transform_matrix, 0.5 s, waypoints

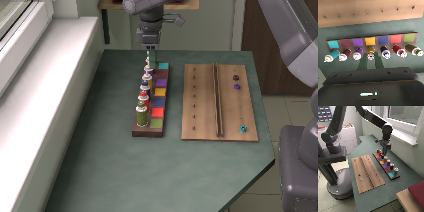R 564 -304 133, -1 0 -100, -11 99 0, 20. Camera 308 893 813, 16 -81 -57, -98 -18 -2
matrix: -0.994 -0.112 -0.008 0.564 -0.112 0.994 0.003 -0.304 0.008 0.004 -1.000 0.133; gripper: 0.020

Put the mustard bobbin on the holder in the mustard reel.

matrix: -0.994 -0.111 -0.003 0.587 -0.111 0.994 0.002 -0.302 0.003 0.002 -1.000 0.124; gripper: 0.017
